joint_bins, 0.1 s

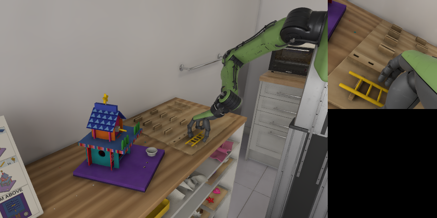R joints -43 52 123 -84 129, 236 -438 912, 17 0 -98, 0 -100 0, 52, tips 15 13 124, 24 80 125, 6 80 125, -10 40 66. Torso joints 847. Base. Camera 1073 -1 1439, -73 -55 -39, -61 79 3

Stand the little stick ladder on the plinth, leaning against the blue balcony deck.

128 127 127 128 127 139 128 128 128 128 128 128 128 128 128 128 128 128 129 128 128 128
